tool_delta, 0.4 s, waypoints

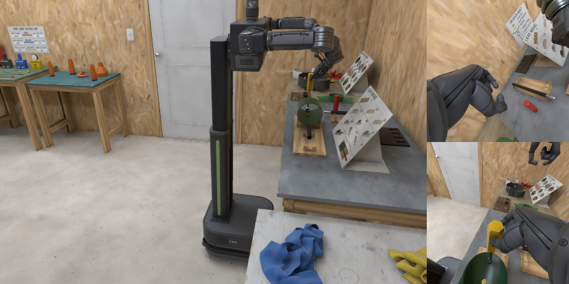R 534 449 1722, -50 85 18, 34 1 94, 11, tips 11 26 103, 12 61 104, 5 38 53, -9 36 47, -18 35 43. L 671 344 1930, 15 98 -15, -71 21 67, 8, tips 15 -25 90, 15 -54 92, 5 -36 62, -8 -34 55, -18 -33 50. Base. Camera 1595, -1 43 90, 100 3 0

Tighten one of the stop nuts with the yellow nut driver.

R500499500495500506490t507535481i510454474m500500500r501499500l501499501 L500500500500500500501t500500500i500500500m500500500r500500500l500500499 B499501500
